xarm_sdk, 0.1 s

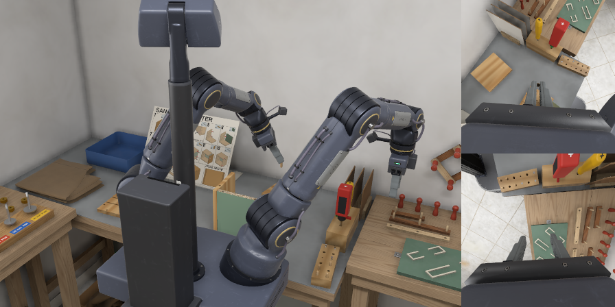R 420 -453 301, -1 0 -100, 100 -1 -1, 50. L 476 -73 294, 20 -45 -87, -91 -41 0, 6. Base. Camera -923 -544 1019, 82 38 -43, 42 -91 0
right.set_servo_cartesian([419.7, -453.4, 300.7, -179.7, -0.1, 89.6])
right.set_gripper_position(384)
left.set_servo_cartesian([475.9, -73.1, 293.9, 179.9, -29.8, -65.6])
left.set_gripper_position(48)
base.move(0.0, 0.0, 0.0)

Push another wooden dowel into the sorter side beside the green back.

right.set_servo_cartesian([419.3, -451.9, 301.5, -179.7, -0.1, 89.5])
left.set_servo_cartesian([475.5, -71.6, 294.2, 179.8, -29.9, -65.6])
left.set_gripper_position(0)
base.move(12.5, 49.8, 0.0)
